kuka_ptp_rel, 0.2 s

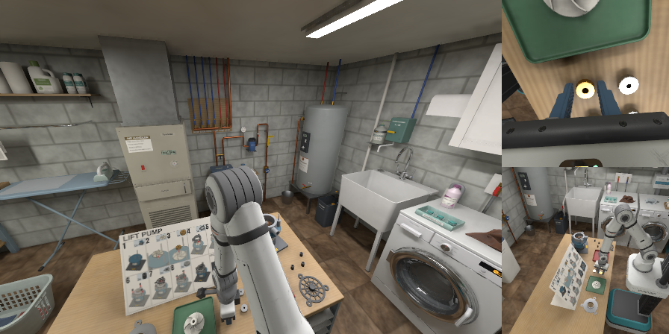R joints -15 33 139 0 8 -68, 387 85 14, 0 0 -100, 99 -14 0, 34. Torso joints 592. Base. Camera 12 121 780, 87 -29 -39, -32 -95 0

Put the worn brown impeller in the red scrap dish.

PTP_REL {A1 0.11, A2 -3.52, A3 0.48, A4 -0.03, A5 2.97, A6 -0.08}
